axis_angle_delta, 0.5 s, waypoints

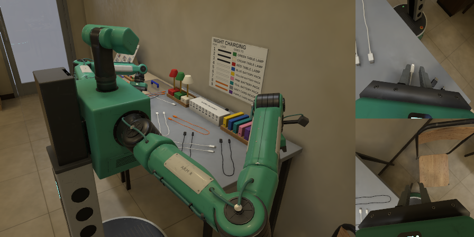R 426 -484 217, 21 -14 -97, -57 -82 0, 25. L 409 562 66, -38 -33 -86, -66 75 1, 25. Base. Camera -223 -883 723, 49 74 -45, 83 -55 1

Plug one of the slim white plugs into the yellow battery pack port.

right position: 0.0 0.0 0.0
left position: 0.7 0.2 -5.2; rotation: -0.04 -0.09 -1.00 0.4
base: 0.0 0.0 0.0
